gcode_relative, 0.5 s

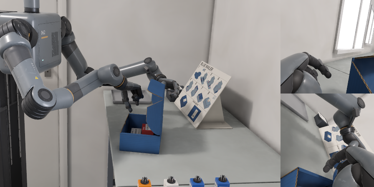R 498 70 134, 33 9 -94, 37 90 22, 34, tips 17 12 124, 26 79 125, 6 44 75, -13 40 67. L 642 153 163, 5 -81 -59, -92 19 -34, 36, tips 17 -11 123, 27 -81 125, 6 -44 75, -13 -40 67. Base. Camera 757 -1373 600, -16 95 -27, 98 18 5

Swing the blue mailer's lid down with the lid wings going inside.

T1 G91 G1 X-12.3 Y-139.1 Z0.0 A-0.7 B0.5 C12.1 S32.5
T2 G91 G1 X-0.4 Y0.7 Z-0.2 A0.0 B0.0 C0.0 S35.2
